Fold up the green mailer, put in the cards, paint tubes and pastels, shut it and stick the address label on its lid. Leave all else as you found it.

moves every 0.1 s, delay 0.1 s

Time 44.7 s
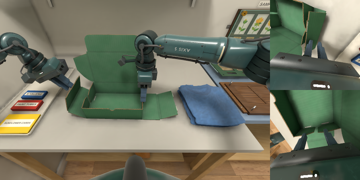C541 R508594339500600495503505600058e575535307 L433586346542589515409542503022e375542271 E500542

L535501500e509495514
L534507500499500500524
L533514500
L527519500500500500512
L518522500
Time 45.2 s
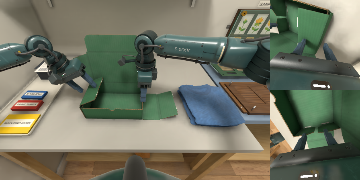C541 R508594339500600495502505600058e574535307 L452589346542590515409542502064e381541279 E500542

L509521501500500502497
L502519501500500506500
L498516501500501511490
L495515501500501516500
L494513501502500518490
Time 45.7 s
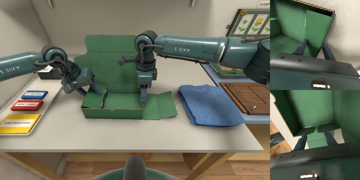C541 R508594339500600495502505600058e575535307 L455598346531594515405531503053e384543284 E500542

L493510502507498517487
L493507504512498515491
L493505505515499513500
L494502505519499509464e495496495
L496503506523499504500
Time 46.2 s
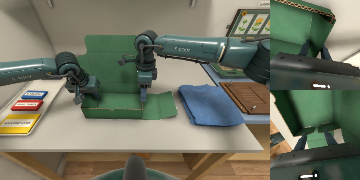C541 R508594339500600495502505600058e574535307 L451601347503592539400502503029e387540287 E500542

L497504505519499501500
L498505503510500500500
L500506502
L501507502
L501507502
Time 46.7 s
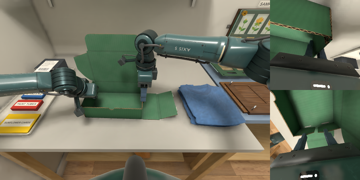C541 R508594339500600495503505600058e575535307 L450601348502584555400500503014e384541284 E500542

hold
hold
hold
hold
hold
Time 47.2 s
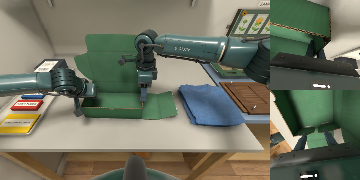C541 R508593340500600495503505600058e575535307 L450602348502584555400500503011e384541284 E500542

L503505502
hold
hold
hold
hold
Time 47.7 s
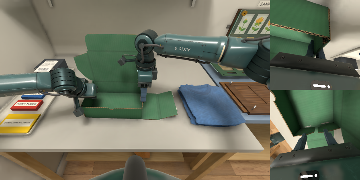C541 R508593339500600495503505600058e575535307 L450602348502584555400500503009e384541283 E500542

hold
L502511501500499500508
L501518500
L500526499
L500527499498500500508
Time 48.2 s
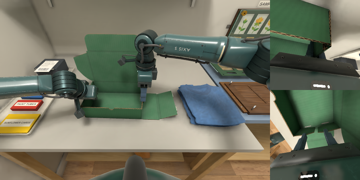C541 R508594340500600495502505600058e574535307 L449604348501583556400500503010e384542284 E500542

L500523498
L500520500
hold
hold
L500520500
L500521500
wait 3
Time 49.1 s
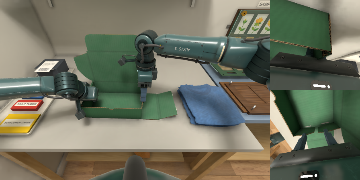C541 R508594340500600495502505600058e574535307 L450606348501585553400500503012e384543285 E500542

L500522500
L500524500
hold
hold
hold
L499525500
L500526500
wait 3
L498516501502500500505
L497507501
L497505501
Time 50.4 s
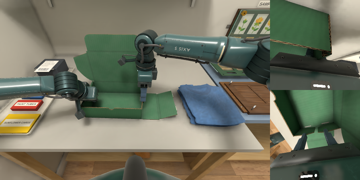C541 R508593339499600495502505600058e574535307 L449606348502585552400500503012e384543284 E500542

L497506501
L498513501
L498520501
L497522501
hold
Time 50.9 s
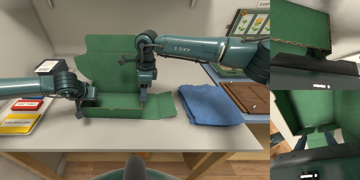C541 R508594340499600495502505600058e574535307 L449606348502585552400500503011e384543284 E500542

hold
L497509502503501503490
L497498502503502505500
L497496502
hold
hold
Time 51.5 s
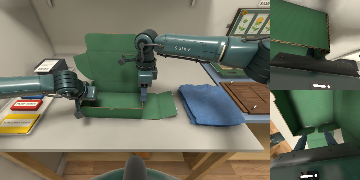C541 R508593339500600495502505600057e574534306 L449605347499585552400497504009e385542284 E500542

hold
L498506503
L497513502
L496516502e500504500
L496520502
